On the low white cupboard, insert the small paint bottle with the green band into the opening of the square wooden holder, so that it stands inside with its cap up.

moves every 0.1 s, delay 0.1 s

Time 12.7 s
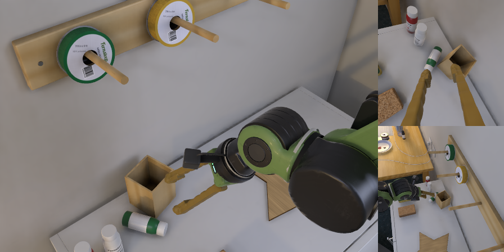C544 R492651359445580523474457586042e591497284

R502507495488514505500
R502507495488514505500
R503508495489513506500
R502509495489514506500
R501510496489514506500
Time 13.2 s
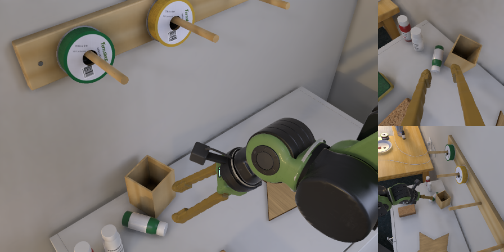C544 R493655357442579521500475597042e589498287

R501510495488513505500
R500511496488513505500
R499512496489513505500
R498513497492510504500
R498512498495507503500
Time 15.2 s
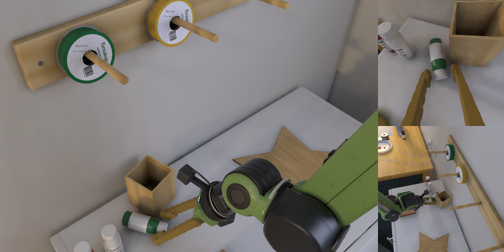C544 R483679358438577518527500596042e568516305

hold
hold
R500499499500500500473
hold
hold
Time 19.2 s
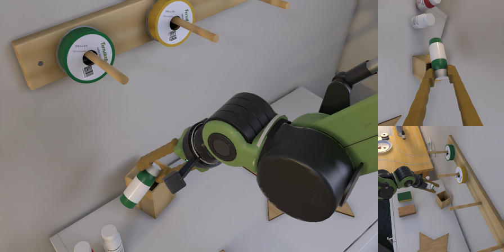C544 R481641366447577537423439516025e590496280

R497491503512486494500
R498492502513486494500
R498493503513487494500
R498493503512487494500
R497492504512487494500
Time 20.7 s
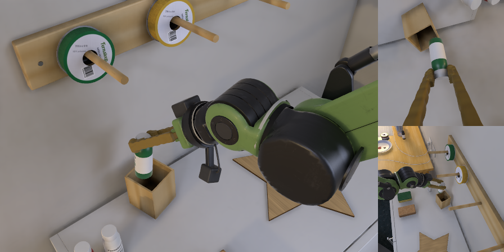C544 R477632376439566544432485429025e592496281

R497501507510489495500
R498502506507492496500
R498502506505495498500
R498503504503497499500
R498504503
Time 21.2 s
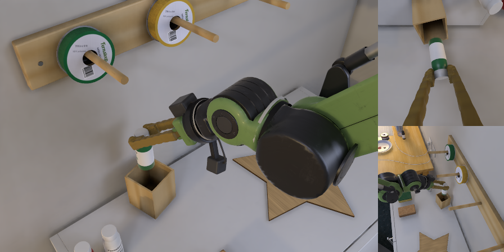C544 R475633380436564543443500418025e589498285

hold
hold
hold
R500506497
R500515497
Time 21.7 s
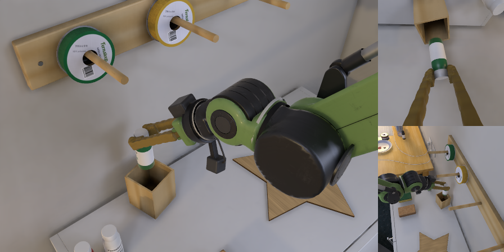C544 R475635380437564543444500417025e588498286

R500524497
R501530497
R501533498
R500533498
R500530498
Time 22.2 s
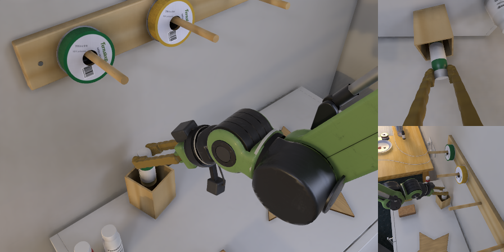C544 R476649380436563544444500417025e580504293

R500526498
R500521499
R500516499
R500511499
R500507499
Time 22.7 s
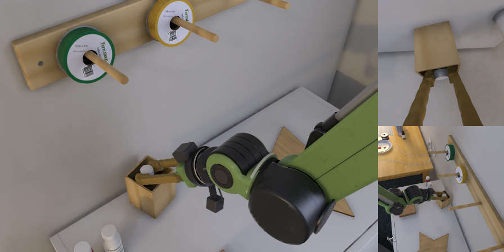C544 R476661380436564543444500417025e572511300

hold
R499502498
hold
hold
R500499499500500500500
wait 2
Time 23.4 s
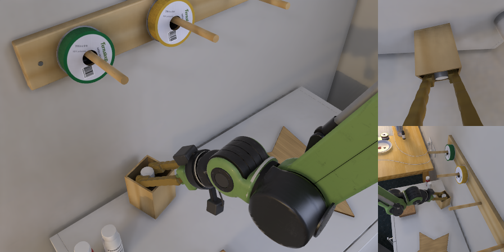C544 R476662379436563544443500418025e571512301

hold
R499499499500500500510
R499500499500500500505
hold
hold
R500497499
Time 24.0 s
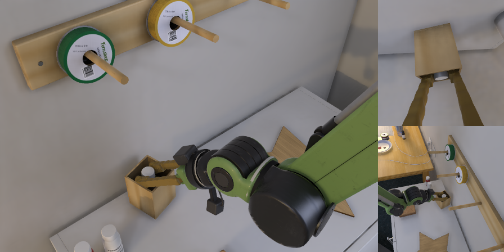C544 R476662380436563544444500417030e571512301

R500492498500501499500
R500483498
R501472497
R504462496
R507457493
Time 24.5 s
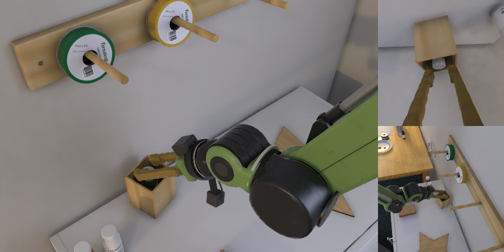C544 R476654379437564544443500418030e575508297

R509459491500500500526
R509468492
R507479493
R504490496
hold
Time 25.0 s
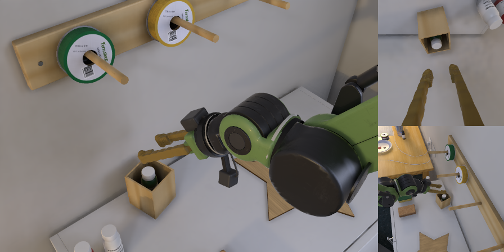C544 R481638376438565543443500418039e589498285

hold
hold
hold
hold
hold
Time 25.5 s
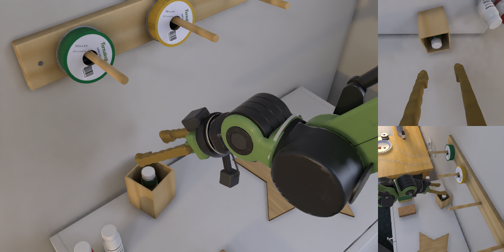C544 R481638376437564544443500418056e590497285

hold
hold
hold
hold
hold
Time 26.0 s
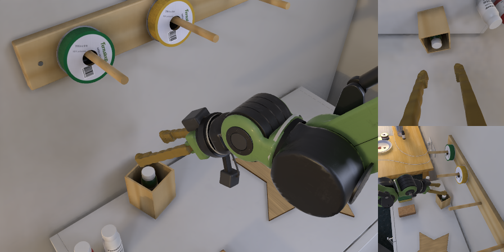C544 R481638376437564544443500418056e590497285

done
